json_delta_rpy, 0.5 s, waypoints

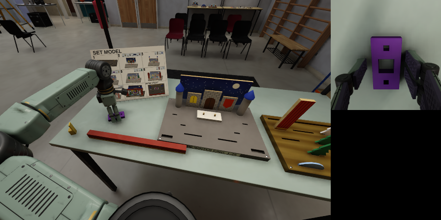R 747 123 -3, 0 0 -100, -100 -10 0, 57. Base. Camera 236 -19 468, 71 -17 -69, -23 -97 0

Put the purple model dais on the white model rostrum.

{"arm": {"position": {"x": 0.0, "y": 0.0, "z": 0.1}, "grip": 0.05}, "base": {"forward": -0.2, "left": 0.8, "turn_left": 0.0}}
